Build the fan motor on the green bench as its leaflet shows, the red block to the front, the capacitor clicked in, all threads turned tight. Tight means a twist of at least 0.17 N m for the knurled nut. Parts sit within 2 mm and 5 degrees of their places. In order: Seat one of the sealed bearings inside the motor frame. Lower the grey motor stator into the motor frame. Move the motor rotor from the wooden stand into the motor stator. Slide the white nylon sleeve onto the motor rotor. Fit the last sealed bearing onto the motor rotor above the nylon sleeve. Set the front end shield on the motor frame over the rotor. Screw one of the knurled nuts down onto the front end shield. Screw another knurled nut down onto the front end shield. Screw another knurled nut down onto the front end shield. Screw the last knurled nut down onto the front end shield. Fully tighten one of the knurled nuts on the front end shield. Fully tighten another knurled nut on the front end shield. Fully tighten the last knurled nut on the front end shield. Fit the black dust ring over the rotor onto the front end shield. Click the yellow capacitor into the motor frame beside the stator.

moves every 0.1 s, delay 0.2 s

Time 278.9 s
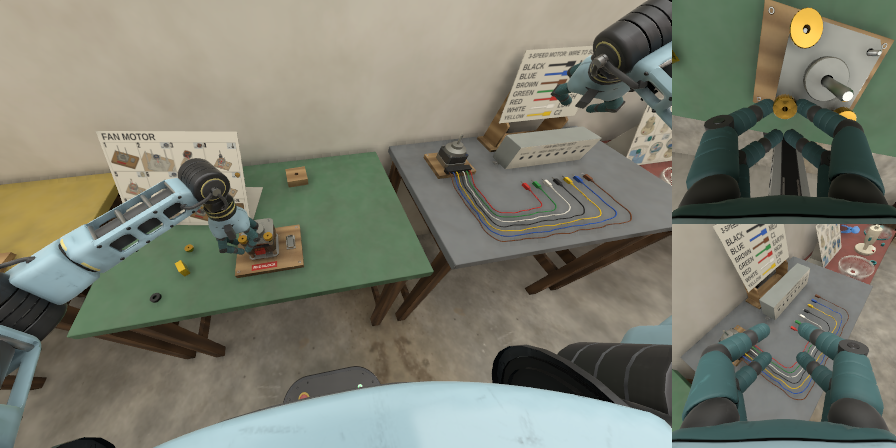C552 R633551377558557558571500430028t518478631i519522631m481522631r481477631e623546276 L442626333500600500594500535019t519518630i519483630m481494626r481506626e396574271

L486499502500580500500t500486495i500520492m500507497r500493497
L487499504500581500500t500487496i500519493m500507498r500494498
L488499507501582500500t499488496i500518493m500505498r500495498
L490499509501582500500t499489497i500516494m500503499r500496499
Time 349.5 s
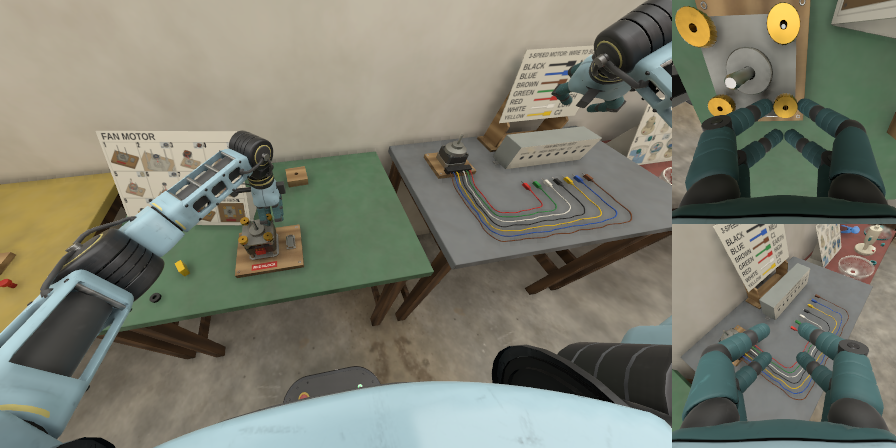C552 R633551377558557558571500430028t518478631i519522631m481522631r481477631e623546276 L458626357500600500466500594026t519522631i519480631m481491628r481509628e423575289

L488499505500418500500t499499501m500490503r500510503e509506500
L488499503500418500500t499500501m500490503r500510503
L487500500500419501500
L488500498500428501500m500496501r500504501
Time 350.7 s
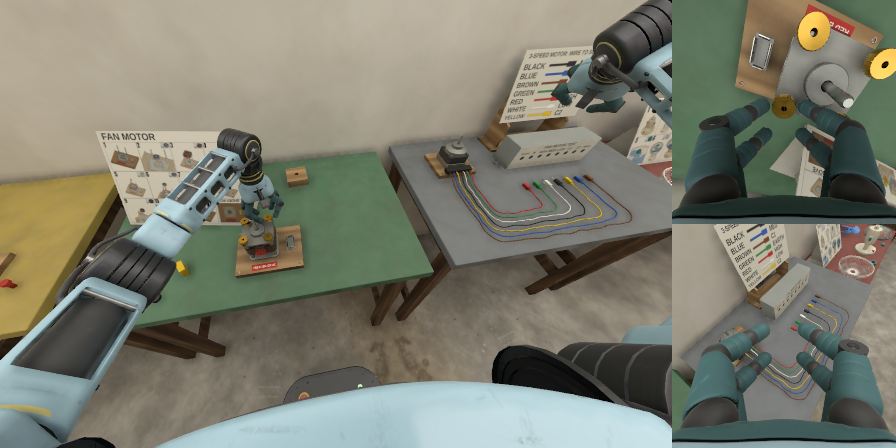C552 R633551376558557558571500430028t518478631i519522631m481522631r481477631e624546276 L451626360500600500413500450028t518522631i519477631m481478631r481522631e425579288

L499500498500504500500t500492498i500513496m500512497r500488497
L501500499500517500500t500481492i500530486m500528487r500471487
L505499500500533500500t500479490i500533482m500531483r500469483
L508499500500552500500t500487495i500523490m500515493r500485493
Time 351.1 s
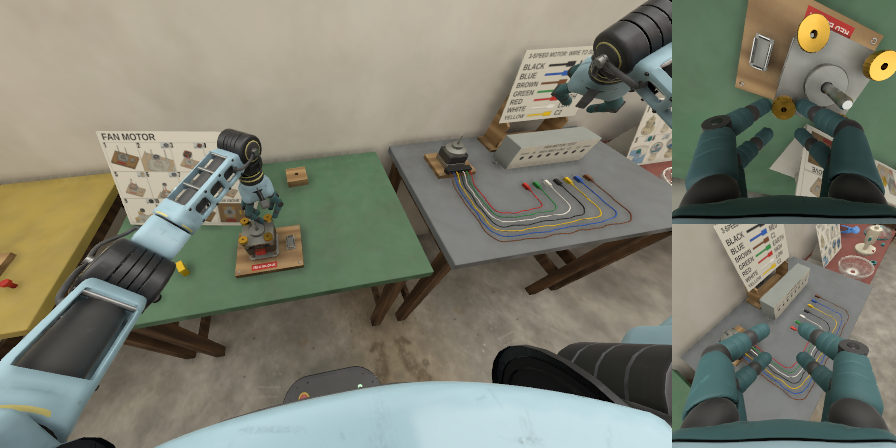C552 R633551376558557558571500430028t518478631i519522631m481522631r481477631e623546276 L451626360500600500413500451022t519519631i519480631m481482631r481518631e425579288

L510498499500566500500t500492497i500516493m500502499r500498499
L512498497500575500500t500491497i500517493m500503499r500497499
L512499495500579500500r500496498
L511499492500581500500t500488496i500518493m500506498r500494498
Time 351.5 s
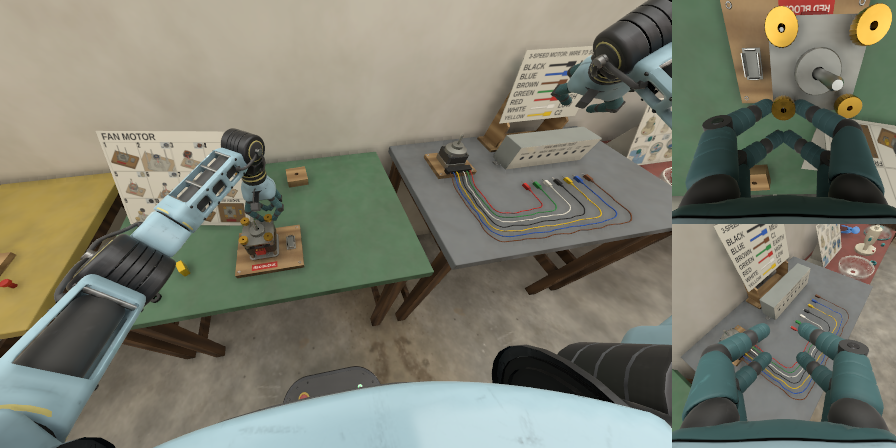C552 R633551377558557558571500430028t518478631i519522631m481522631r481477631e624546276 L454626360500600500400500494019t519517630i519482630m481494626r481506626e425577289

L509499489499582500500
L508498488499582500500e495499498
L505498486499581500500t500489496i500516494m500504498r500496498
L503498486500574499500t500490496i500514494m500503498r500497498
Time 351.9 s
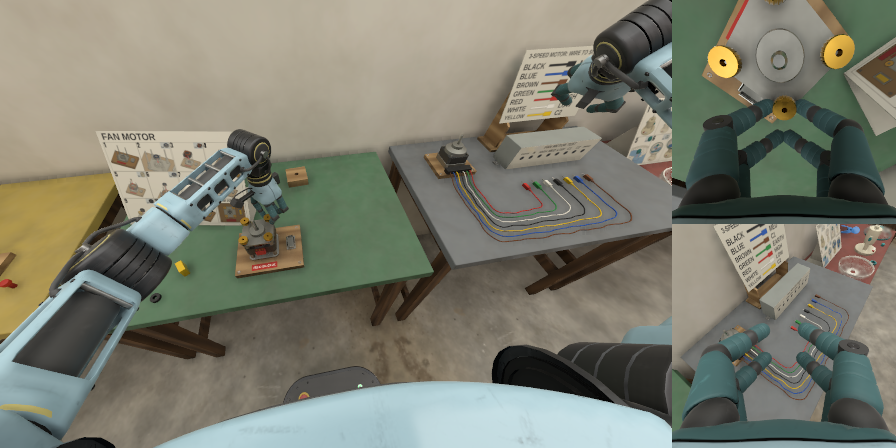C552 R633551376558557558571500430028t518478631i519522631m481522631r481477631e624546276 L457626359499600500431499572019t519518630i519483630m481494626r481506627e424575289

L501498488500560499500t500493498i500510497m500502499r500498499
L500499494500525499500t500497499i500504499m500501500r500499500
L500499500500488500500t500501500i500499500m500499500r500501500
L499499505500454500500t500503500i500497500m500497500r500503500
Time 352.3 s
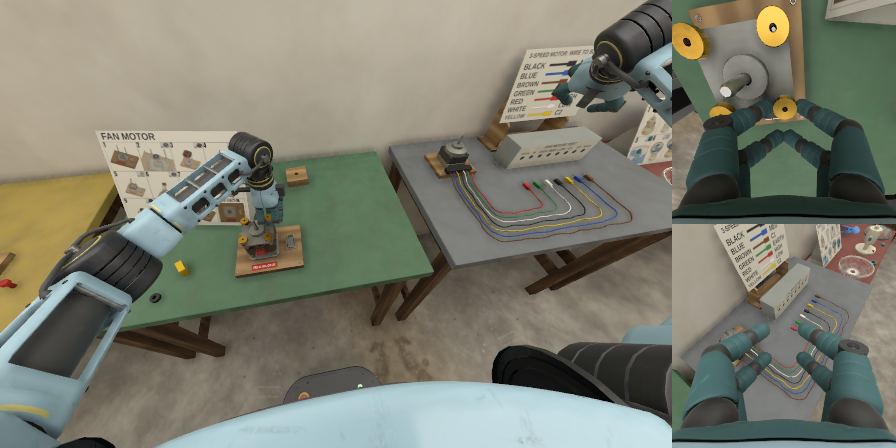C552 R633551376558557558571500430028t518478631i519522631m481522631r481477631e624546276 L458626355500600500510500600020t519519630i519483630m481493627r481506627e420575288

L498499508500434500500i500497500m500497500r500503500
L495499510500424500500
L492500509500420500500i500499500
L490500508500419500500
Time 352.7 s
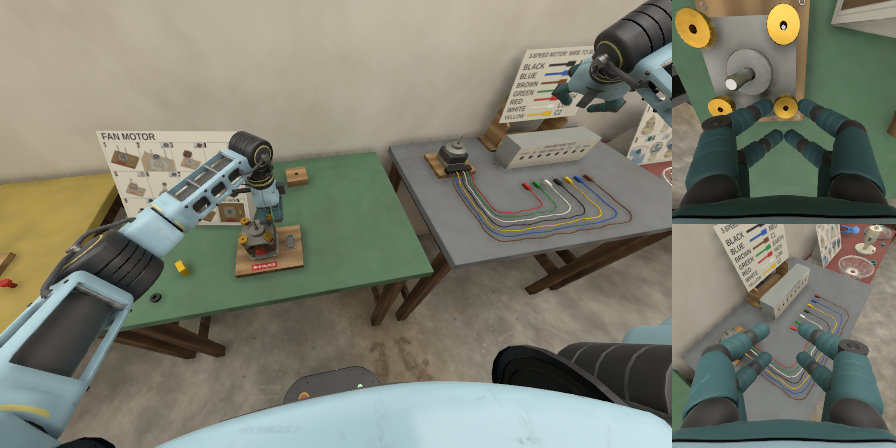C552 R633551377558557558571500430028t518478631i519522631m481522631r481477631e623546276 L458626357500600500467500594026t519522631i519480631m481491627r481509627e423575289

L488500505500418500500t500499500m500494502r500506502
L487499503500418500500i500499500m500491503r500509503
L486499500500419500500t500496501i500503501m500493504r500507504e503508497
L487499498500424500500
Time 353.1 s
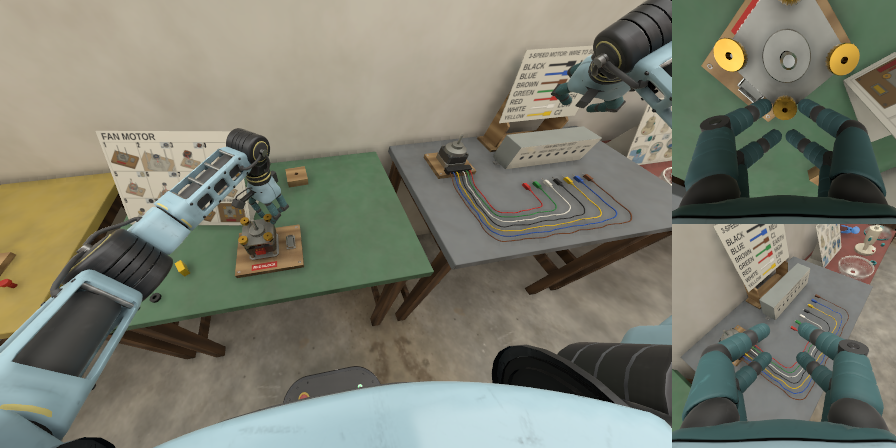C552 R633551377558557558571500430028t518478631i519522631m481522631r481477631e623546276 L456626360500600500411500545026t519522631i519480631m481489627r481510627e425575290

L489500496500437500500t500498499i500504499m500501500r500499500
L495500498500472500500t500490496i500516493m500516494r500484494
L501500499500510500500t500485493i500524489m500524489r500476489
L506499501500544500500
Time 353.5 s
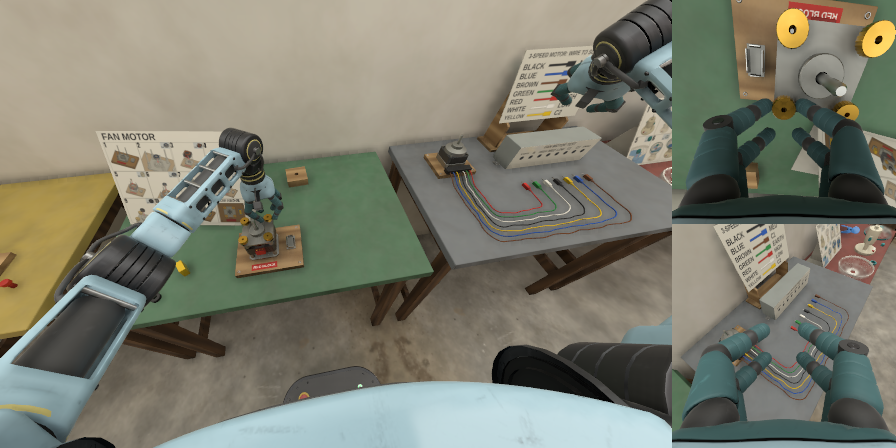C552 R633551377558557558571500430028t518478631i519522631m481522631r481477631e623546276 L452626360500600500406500466022t519519631i519481632m481483631r481517631e425578288

L509499500501565500500i500521491m500511495r500489495
L511499499501575500500t499490496i500519492m500507496r500492496
L512498496501580500500t499491497i500517493m500506497r500494497
L511498493500581500500t499492497i500515494m500504498r500495498
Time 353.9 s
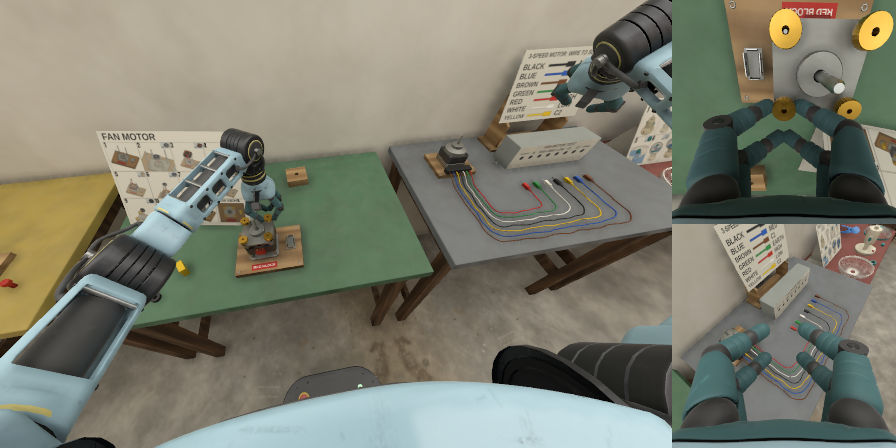C552 R633551377558557558571500430028t518478631i519522631m481522631r481477631e623546276 L454626360500600500400500501018t519517630i519483630m481494627r481506627e425576289

L510499491500582500500
L509499489500582500500r500496498e495498499
L506499487500581500500e493499499
L504499487500576500500t500490497i500516494m500506498r500494497
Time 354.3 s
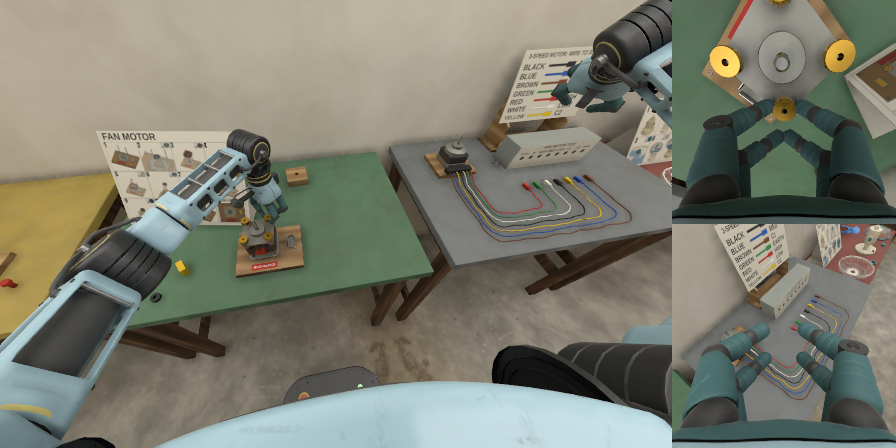C552 R633551377558557558571500430028t518478631i519522631m481522631r481477631e624546276 L457626359500600500428500569019t518518630i519483630m481494627r481506627e424575289

L502498488500564500500t500492498i500512496m500505498r500495498
L502499493500529500500t500497499i500504499m500502499r500498499
L501499499499490500500t500501500i500499500m500499500r500501500
L501499505499456499500t500503500i500497500m500497500r500503500
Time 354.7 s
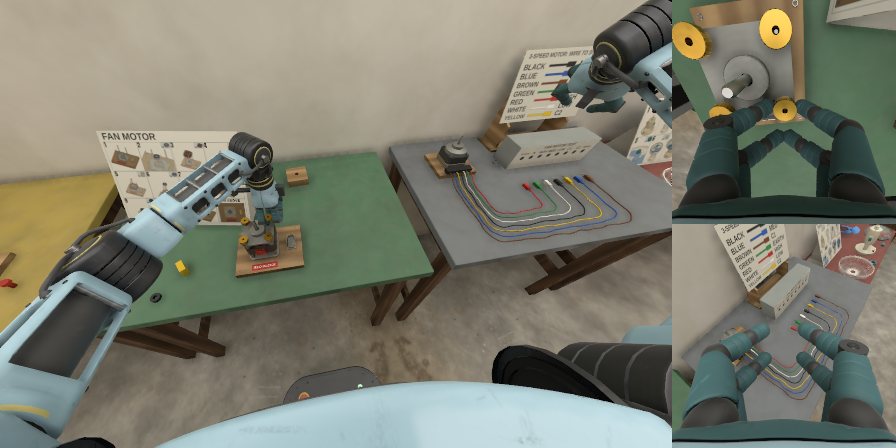C552 R633551377558557558571500430028t518478631i519522631m481522631r481477631e624546276 L458626356500600501502499600019t519519630i519483630m481494627r481506627e421575288

L499499508500435499500m500497500
L495499510500424500500
L492500509500419500500
L489500508500418500500
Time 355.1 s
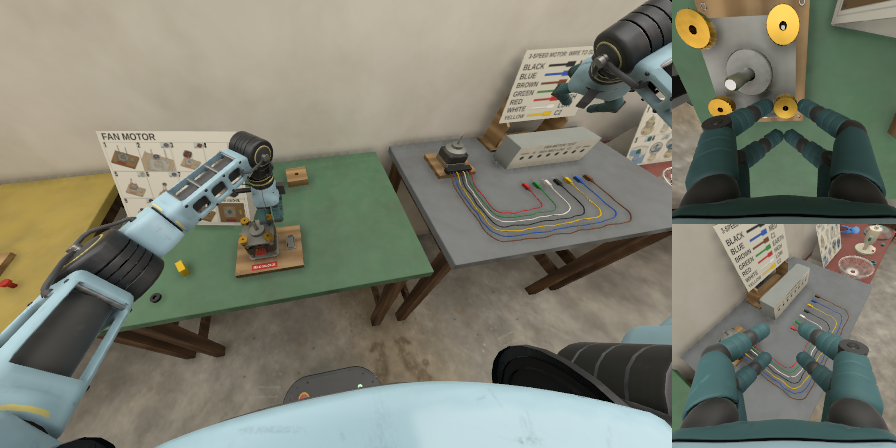C552 R633551377558557558571500430028t518478631i519522631m481522631r481477631e623546276 L458626357500600500477500597025t519522630i519481630m481491627r481508627e422575289

L488500505500418500500t500499500m500495501r500507501e509506500
L487499503500418500500i500499500m500491502r500510502
L487499500500419500500t500497501i500503501m500493504r500507504
L487500497500425501500t500497501r500504503
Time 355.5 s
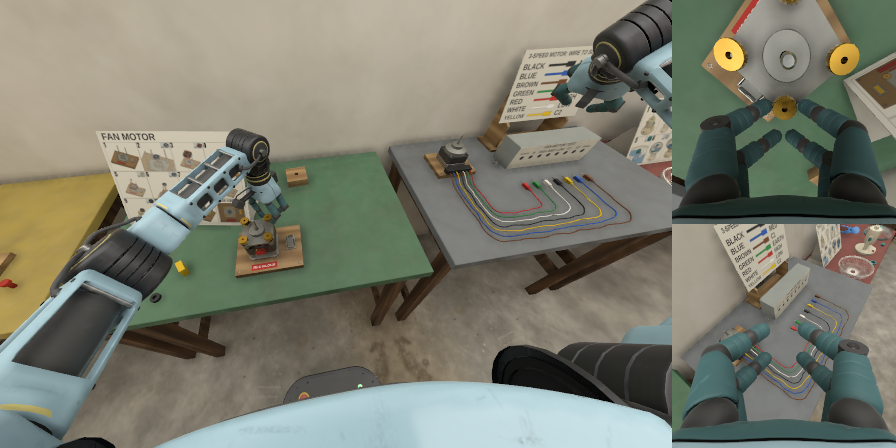C552 R633551377558557558571500430028t518478631i519522631m481522631r481477631e623546276 L456626360500600500411500545026t519522630i519480630m481490627r481510627e425575290

L489500496500437501500t500496500
L495500497500472500500t500494498i500511496m500509497r500491497
L501500500500510500500t500486494i500524489m500522490r500478490
L506499501500544500500t500484493i500528485m500525487r500475487
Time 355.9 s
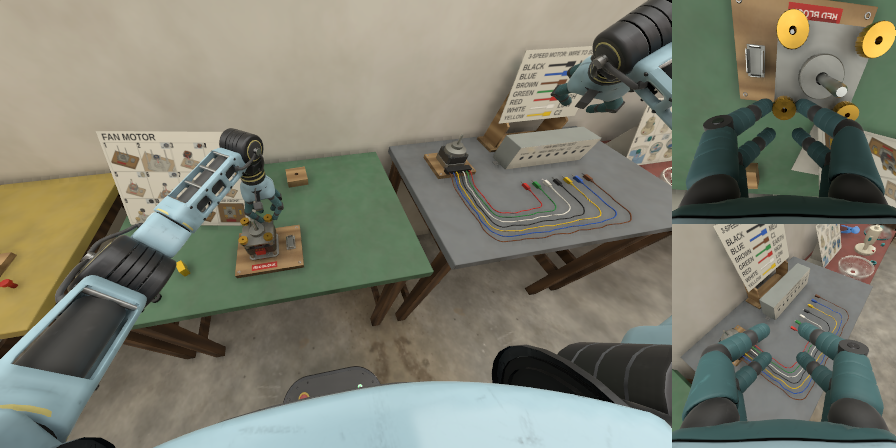C552 R633551377558557558571500430028t518478631i519522631m481522631r481477631e623546276 L452626360500600500406500466022t519519631i519481632m481483631r481517631e425578288

L509499500500565500500t500488495i500522490m500514493r500486493
L511499499501575500500i500520492m500508497r500492497
L511498496501580499500t499490496i500518493m500505498r500495498
L511498493500582499500t499490497i500516494m500504499r500496499
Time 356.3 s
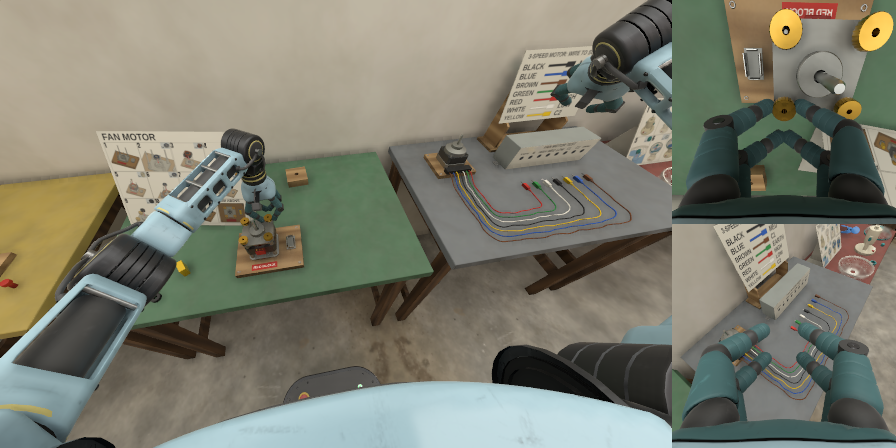C552 R633551377558557558571500430028t518478631i519522631m481522631r481477631e623546276 L454626360500600499400500501018t519517630i519483630m481494626r481506626e425576289

L510499491500582500500t499491498i500515495m500503499r500497499
L509499489500582500500t500492498i500514495m500502499r500498499e495498499
L506499487500581500500t500492498i500512496m500501500r500499500e492499498
L504499487500576500500t500494498i500509497m500499501r500501501e491500497
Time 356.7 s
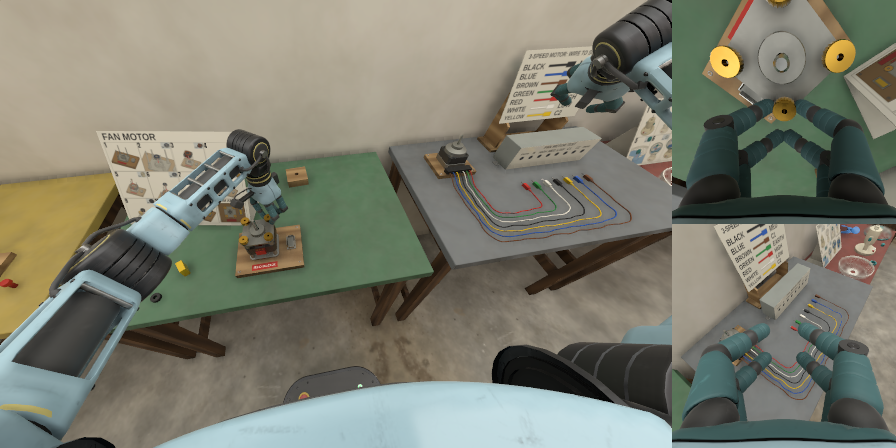C552 R633551377558557558571500430028t518478631i519522631m481522631r481477631e624546276 L457626359500600500436500577019t518518631i519483631m481494627r481506627e424575289

L502499488500564500500t500496499i500506498m500498501r500502501
L502499493500529500500t500499500i500502500m500500499r500500499
L501499500499490499500t500501500i500499500m500500499r500500499
L501499505499456499500t500503500i500497500m500498500r500502500
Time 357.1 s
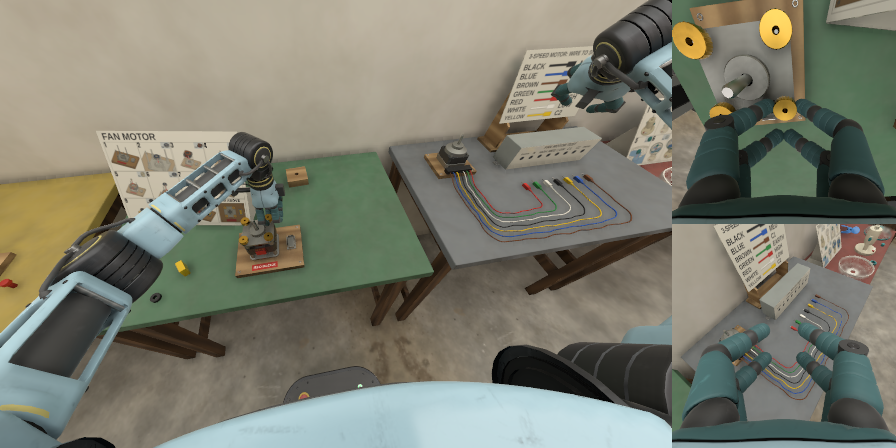C552 R633551377558557558571500430028t518478631i519522631m481522631r481477631e624546276 L458626355500600501508499600020t519519631i519483631m481492628r481508628e421575288

L499499508500435499500t500503499i500496499m500496500r500504500
L495500509500424500500
L492500509500420500500i500498500
L489500508500418500500m500495501r500505501
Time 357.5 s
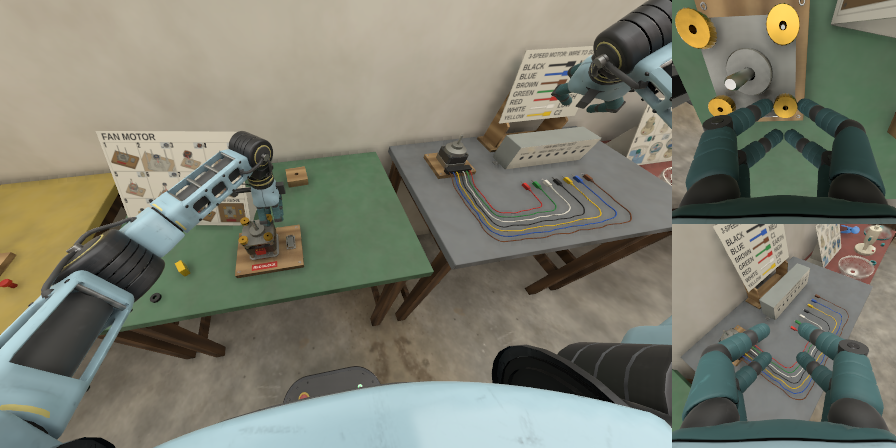C552 R633551377558557558571500430028t518478631i519522631m481522631r481477631e623546276 L458626357500600500477500597025t519522631i519480631m481491628r481509628e422575289

L488499506500418500500t500499500m500493502r500507502
L487499503500418500500t500499501m500492503r500508503
L487499500500420500500m500493502r500507502e503508498
L488500498500428500500m500495502r500505502
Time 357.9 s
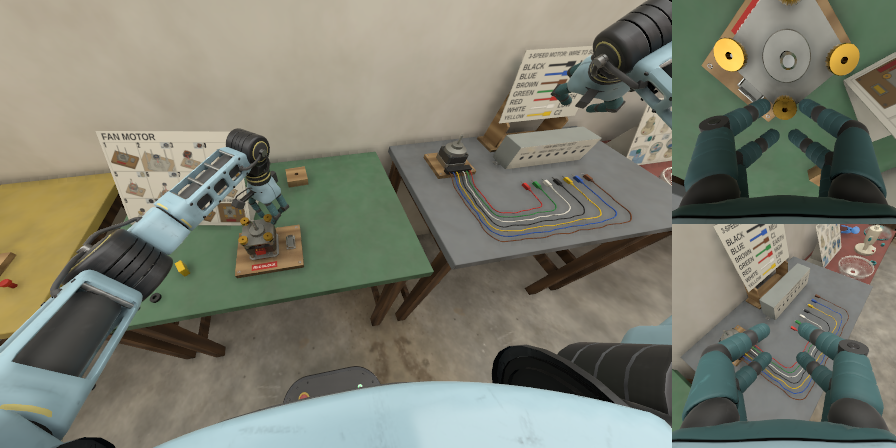C552 R633551377558557558571500430028t518478631i519522631m481522631r481477631e624546276 L455626360500600500406500535028t519522630i519478631m481485629r481515629e425576289

L490500496500441500500m500496501
L493500497500460501500r500502501
hold
Lt500501500r500501500
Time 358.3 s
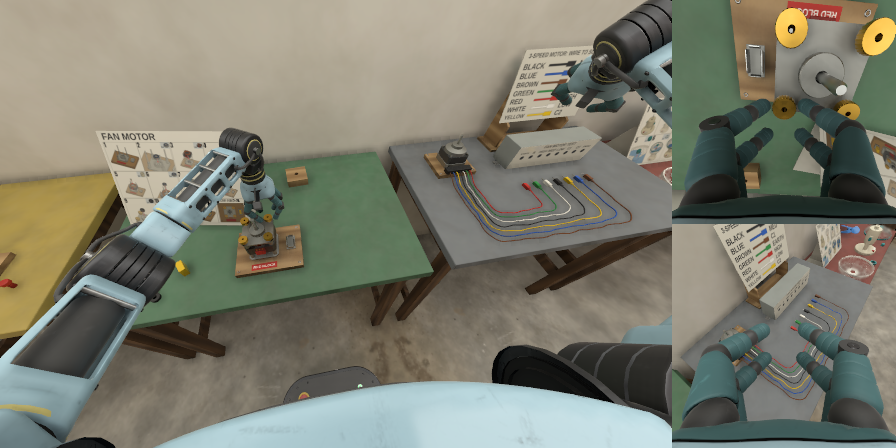C552 R633551377558557558571500430028t518478631i519522631m481522631r481477631e623546276 L452626360500600500405500468028t519522631i519478631m481479631r481521631e425578289

hold
hold
L499499497
Lt500502500
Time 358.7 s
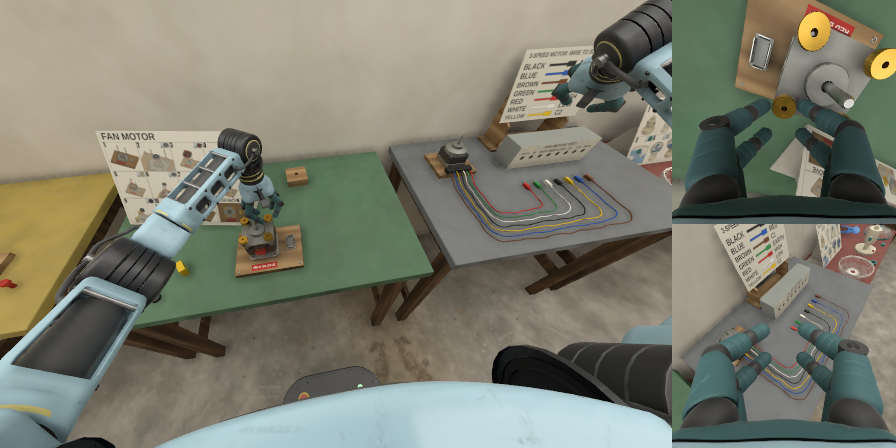C552 R633551376558557558571500430028t518478631i519522631m481522631r481477631e624546276 L451626360500600500413500451027t518521631i519478631m481478631r481522631e425578288

hold
Lt500497500i500505500m500504500r500495500
Lt500493498i500512497m500511497r500488497
L499499498500504499500t500482493i500528488m500528488r500472488
L501499500500517499500t500478490i500533482m500532483r500469483
L504499500500533500500t500485494i500525488m500517491r500483491
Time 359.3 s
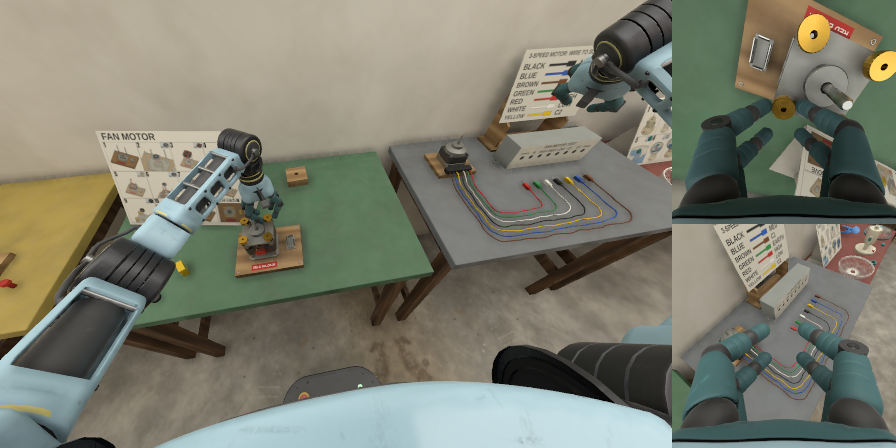C552 R633551376558557558571500430028t518478631i519522631m481522631r481477631e623546276 L451626360500600500413499450022t518519631i519481631m481481631r481518631e425579288

L507499500500552500500t500486495i500523490m500509496r500491496
L510498499500566500500t500487496i500521492m500507498r500493498
L511499497500575500500i500522491m500508497r500493497
L512499495500580500500r500492496
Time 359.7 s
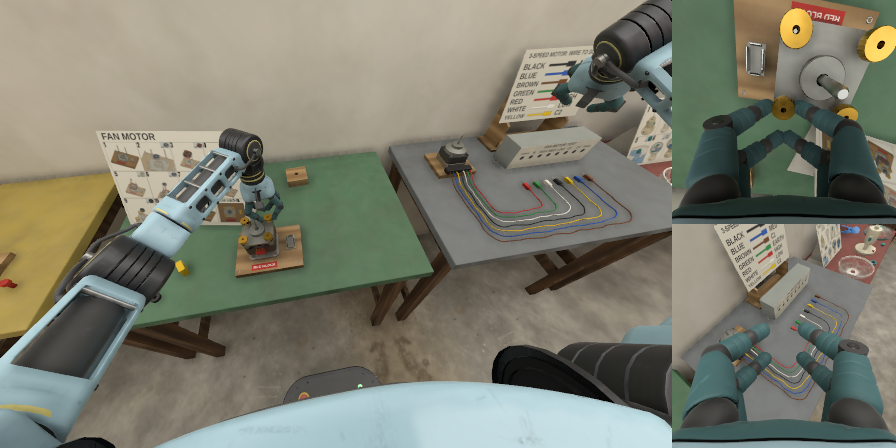C552 R633551377558557558571500430028t518478631i519522631m481522631r481477631e624546276 L453626360500600500401500485019t518517630i519482630m481494626r481505626e425577289

L511499492500582500500t500488496i500519492m500506497r500494497
L509499490500582499500t500490497i500515495m500502499r500498499
L507499488500582499500t500492497i500511496m500499500r500501500e493499498
L505499486500580499500t500493498i500509497m500497501r500503501
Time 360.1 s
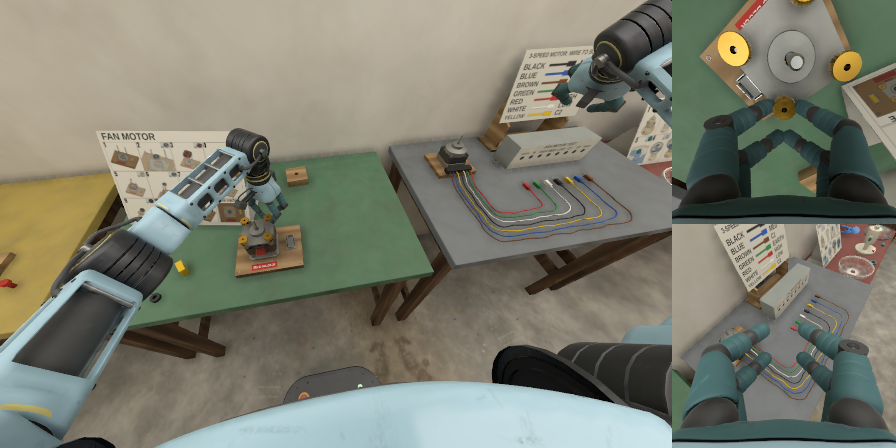C552 R633551376558557558571500430028t518478631i519522631m481522631r481477631e624546276 L456626360499600500417499555019t518518631i519483631m481494627r481506627e425575289

L503499486500573500500t500494499i500507498m500496502r500504502
L501499488500560500500t500496499i500505498m500497501r500503501
L500499494500525500500t500498500i500502500m500501500r500499500
L500499500500488500500t500500499i500499500m500501499r500499499
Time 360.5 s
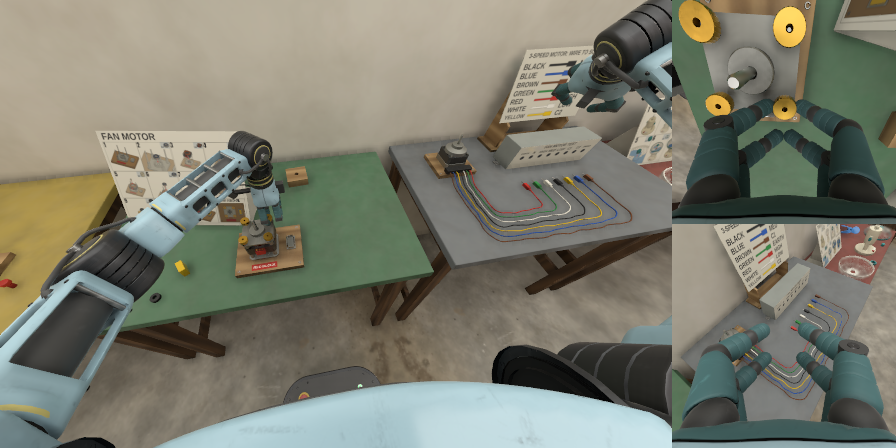C552 R633551376558557558571500430028t518478631i519522631m481522631r481477631e624546276 L458626356500600500487500599020t518519631i519482631m481491628r481508628e421575288

L500499505500455500500t500503499i500497500m500499499r500501499
L498500508500434500500i500496500m500498500r500502500
L495500509500424500500t500502500
L492500509500420499500i500499500r500502500
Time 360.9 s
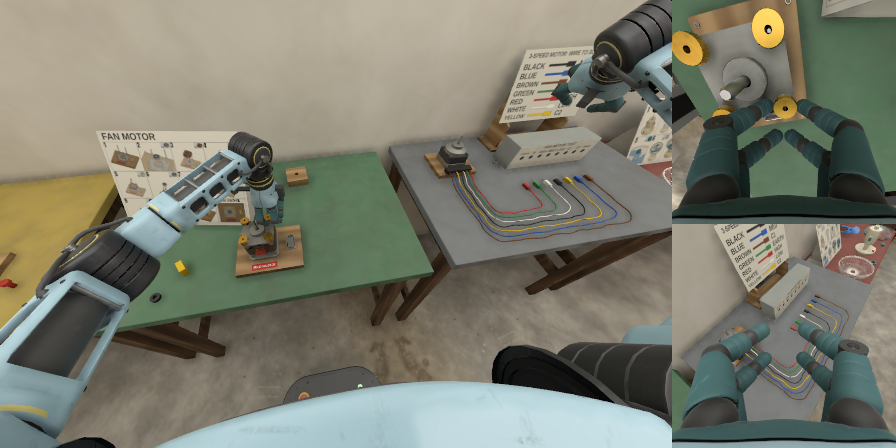C552 R633551376558557558571500430028t518478631i519522631m481522631r481477631e624546276 L458626356500600500495500600024t518521631i519481631m481491627r481509627e421574289

L490499508500419499500m500499500r500501500
L488499506500418500500t500499500m500495501r500505501e510505501
L487499503500418500500i500499500m500492502r500508502
L487500500500419500500t500496500i500504500m500494503r500506503
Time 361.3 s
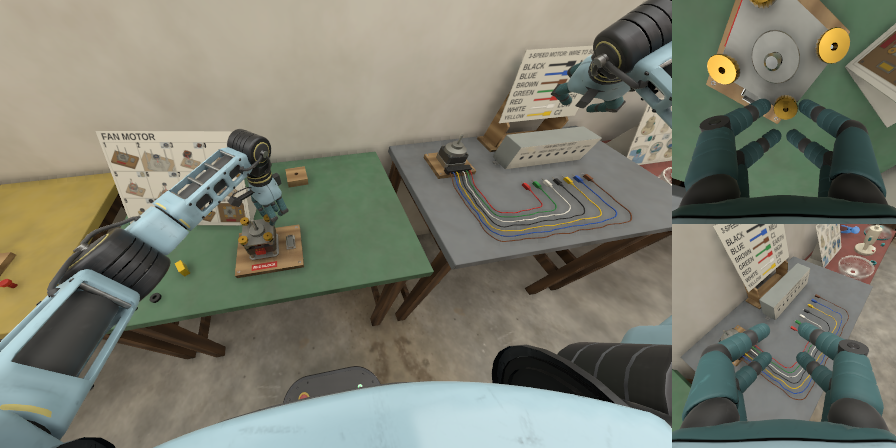C552 R633551377558557558571500430028t518478631i519522631m481522631r481477631e623546276 L457626359500600500423500564028t518523631i519478631m481489628r481511628e424575289

L487500497500424500500t500496500
L489499497500436500500t500498500i500502500m500497502r500503502
L494500498500471500500t500492497i500513495m500511496r500489496
L500500499500510500500t500483492i500528486m500527487r500474487
